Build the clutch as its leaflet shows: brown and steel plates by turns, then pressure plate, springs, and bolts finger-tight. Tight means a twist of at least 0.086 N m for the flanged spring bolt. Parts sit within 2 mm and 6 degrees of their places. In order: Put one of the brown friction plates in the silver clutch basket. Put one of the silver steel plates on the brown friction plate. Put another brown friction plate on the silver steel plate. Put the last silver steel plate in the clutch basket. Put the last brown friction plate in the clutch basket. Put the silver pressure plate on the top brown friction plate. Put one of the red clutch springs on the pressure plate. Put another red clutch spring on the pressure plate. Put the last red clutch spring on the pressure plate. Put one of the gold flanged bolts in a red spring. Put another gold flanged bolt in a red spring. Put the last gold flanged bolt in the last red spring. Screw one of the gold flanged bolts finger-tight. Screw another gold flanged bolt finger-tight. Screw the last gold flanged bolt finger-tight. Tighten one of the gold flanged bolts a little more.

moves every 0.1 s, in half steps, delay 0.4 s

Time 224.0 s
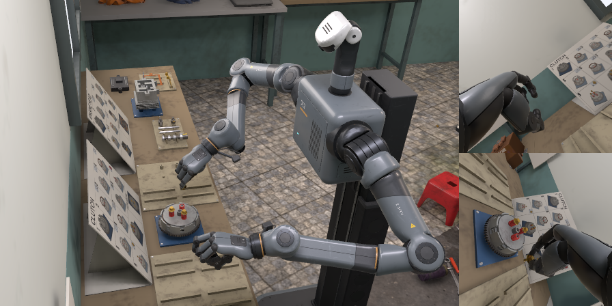C534 R469756591452588508450480416000t515536623i524558624m506545564r486542557e521701695 L490736485435576496575565504013t517474608i526433610m506456575r487460567e628723480

R500512478t503508498i499492497
R499508488498498500500t503505499i500495498
R501504494t503504499i500496498m500500501r500500501
R500502498m500500502r500499502
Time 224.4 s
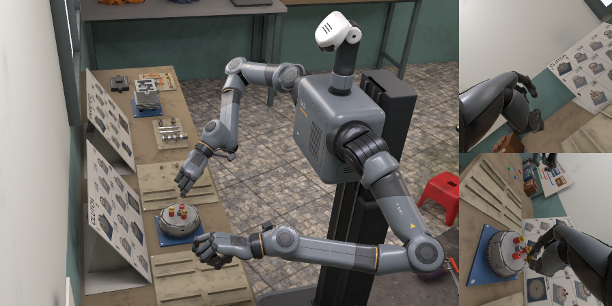C534 R469756579451587494476480405000t515536623i524557624m506545564r486542557e516700691 L490737485435576496576565504013t517474608i526433610m506456575r487460567e628723480

Ri500496499m500500503
Rt501504499r500499502
hold
hold
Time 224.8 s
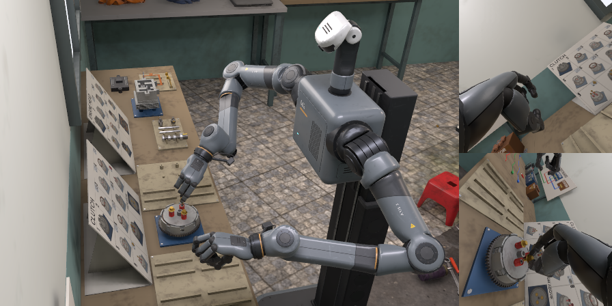C534 R469758576452587493478480405000t516535624i524558624m506545564r486542557e515702689 L490737485435576496576565504013t517474608i526433610m506456575r487460567e628723480

R500504502
R500506504
R500506502
R498504500
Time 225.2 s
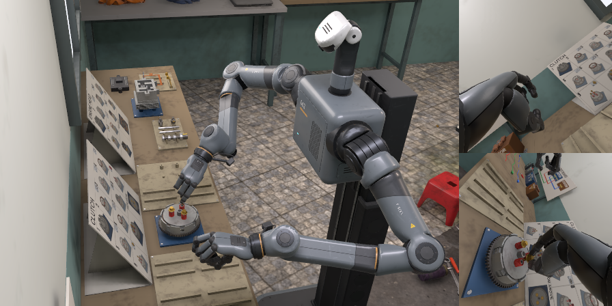C534 R469758576452587492478480405000t517535624i525558625m506545567r487541560e515702689 L490737485435576496576565504013t517474608i526433610m506456575r487460567e628723480

R496504500
R496504500
hold
R500504500
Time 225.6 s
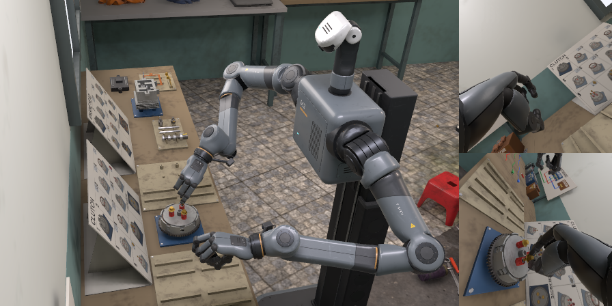C534 R469759576452587492478480405000t517535624i525558625m506545567r487541560e515703689 L490736485435576496576565504013t517474608i526433610m506456575r487460567e628723480

R500506500
R500506500
R500508500
R502510500
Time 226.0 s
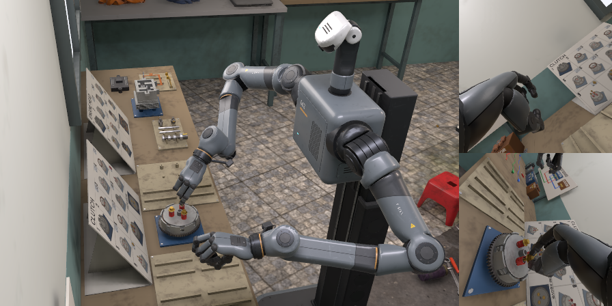C534 R468760576452587492478480405000t517535624i525558625m506545567r487541560e515703689 L490737485435576496576565504013t517474608i526433610m506456575r487460567e628723480

hold
hold
R500500500t501505499i499494498
hold
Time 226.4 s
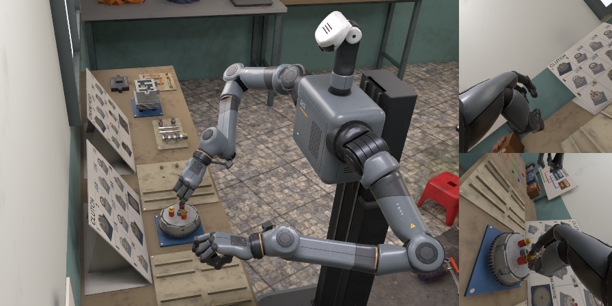C534 R468761576452587492478480405000t517535624i525558625m506545567r487541560e515704688 L490736485435576496576565504013t517474608i526433610m506456575r487460567e628723480

Rt502505499r500501499
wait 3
R500500500500510500500t502508498i499491497m500500499
R500500500500524498500m500500498r500500499
R498500498501552490500t502507498i500492497m500500497r500501498
R496500496500578480500t502506498
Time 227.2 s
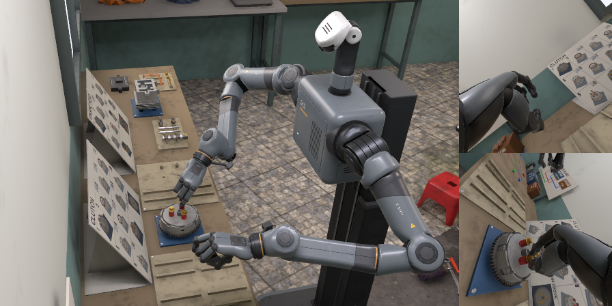C534 R468762576452587492478480405000t516535624i525558625m506545567r487542559e515705688 L490737485435576496575565504013t517474608i526433610m506456575r487460567e628723480

R496500498494588475500t502508498i499490497e481564426
R494500499489592473500t503510497i499489496
R494498499484592474500t503512496i499488495
R496498502482592478500t504514495i499487494e499552422
